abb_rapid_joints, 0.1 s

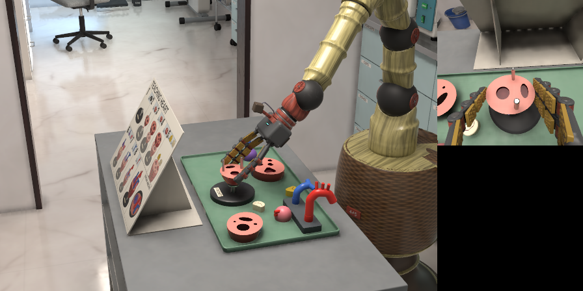R joints -9 9 18 105 104 -23 99, 717 -1 89, 65 -29 -70, -41 -91 -1, 84. Torso joints 25. Base. Camera 1688 1173 870, -56 -71 -42, -79 62 -1
MoveAbsJ [-8.8,9.2,18.2,105.5,104.3,-23.4,99.2], vmax, fine, tool0;
g_MoveTo 83.6;
Set_torso [24.6];
Set_base [0.0,0.0,0.0];

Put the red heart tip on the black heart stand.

MoveAbsJ [-8.8,9.1,19.1,105.3,102.8,-23.2,100.8], vmax, fine, tool0;
g_MoveTo 75.9;
Set_base [0.0,0.1,0.0];
